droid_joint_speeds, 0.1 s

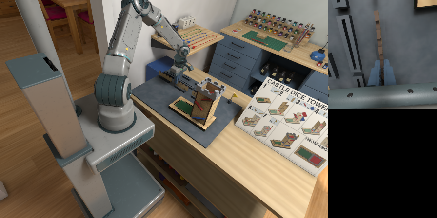R joints -43 55 -42 100 51 45 60, 571 120 53, 0 0 -100, -100 -9 0, 5. Torso joints 559. Base. Camera -187 -489 754, 52 48 -71, 73 -67 9

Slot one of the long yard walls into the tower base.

[-0.03, -0.11, -0.06, 0.06, -0.08, 0.05, 0.01, 1.00, 0.000, 0.000, 0.000, 0.00]
